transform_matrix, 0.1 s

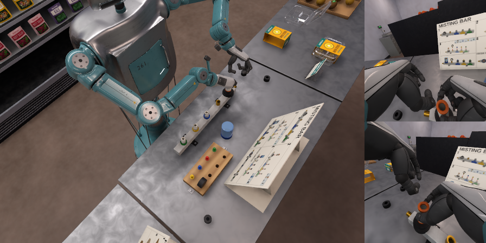R 389 246 125, -16 58 -80, 97 25 -1, 13, tips 15 27 124, 15 66 125, 7 44 63. L 416 281 172, 24 -37 -90, -85 -52 -1, 15, tips 17 -26 106, 17 -68 108, 7 -44 74. Base. Camera 775 -449 1049, -39 35 -85, 76 64 -9
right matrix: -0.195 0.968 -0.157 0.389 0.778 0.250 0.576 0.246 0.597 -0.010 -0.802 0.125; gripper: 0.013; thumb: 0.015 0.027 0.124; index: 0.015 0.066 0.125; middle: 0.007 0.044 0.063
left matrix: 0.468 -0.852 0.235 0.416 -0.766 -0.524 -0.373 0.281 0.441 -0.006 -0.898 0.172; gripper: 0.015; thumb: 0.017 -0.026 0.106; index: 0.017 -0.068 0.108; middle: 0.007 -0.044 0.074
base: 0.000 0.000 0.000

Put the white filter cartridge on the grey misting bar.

right matrix: -0.195 0.968 -0.158 0.389 0.779 0.250 0.575 0.246 0.597 -0.011 -0.803 0.121; gripper: 0.000; thumb: 0.016 0.036 0.123; index: 0.016 0.059 0.123
left matrix: 0.468 -0.852 0.235 0.416 -0.766 -0.524 -0.373 0.281 0.441 -0.005 -0.898 0.172
